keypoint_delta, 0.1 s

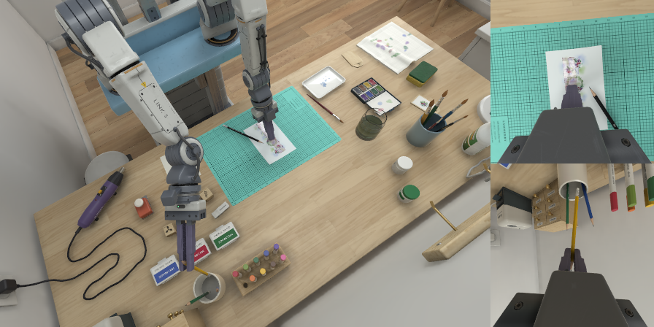R -175 594 41, 0 39 -92, 98 -16 -7, 6. L 28 821 490, 18 94 -29, -85 0 -53, 0. Camera 839, -7 90 42, 100 8 0

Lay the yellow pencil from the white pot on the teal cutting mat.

R500472554529541521513533518 L500502500499500500499500501
